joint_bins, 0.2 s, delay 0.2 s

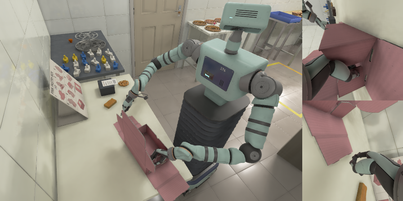R joints 21 51 -30 105 45 -77 43, 479 -319 49, 4 -30 -95, 96 26 -4, 0, tips 28 65 79, 24 92 102, 4 34 54. L joints 31 31 -43 87 52 -36 -54, 541 94 28, 73 4 -69, -4 100 1, 0, tips 13 -31 104, 17 -41 104, 6 -40 105. Torso joints 304. Base. Camera 830 433 871, -44 -60 -67, -83 56 5

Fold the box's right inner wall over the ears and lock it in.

128 128 128 128 128 128 128 0 128 128 128 128 128 128 128 128 128 129 128 128 128 129 128 128 0 128 128 128 128 128 128 128 128 128 128 128 128 128
